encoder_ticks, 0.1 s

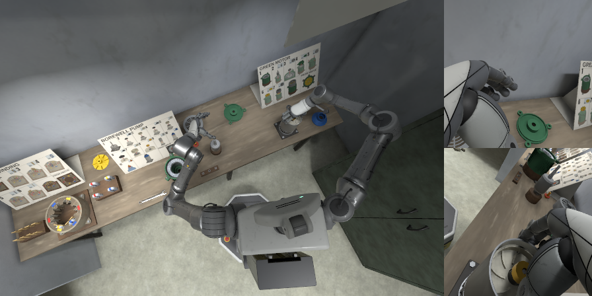R joints 88 60 -121 79 -20 54 69, 609 -237 170, -1 -1 -100, -27 96 -1, 93, tips 9 -7 134, 25 101 136, 6 104 135, -11 101 131. L joints 10 36 1 139 47 -77 71, 556 241 291, 19 -74 -64, -97 -26 1, 104, tips 8 15 130, 25 -117 132, 7 -117 133, -12 -118 128. Torso joints 813. Base. Camera 97 201 1436, 28 -1 -96, -7 -100 -1
3049,2726,675,2944,1821,2664,2837,93,9,-7,134,25,101,136,6,104,135,-11,101,131,2158,2458,2062,3626,2580,1174,2852,104,8,15,130,25,-117,132,7,-117,133,-12,-118,128,813,0,0,2048

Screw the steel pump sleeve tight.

3065,2804,647,3104,1843,2375,3066,78,8,13,137,24,88,136,6,96,135,-11,96,131,2158,2457,2061,3626,2579,1174,2852,104,8,15,130,25,-118,132,7,-117,133,-12,-117,129,813,0,0,2048
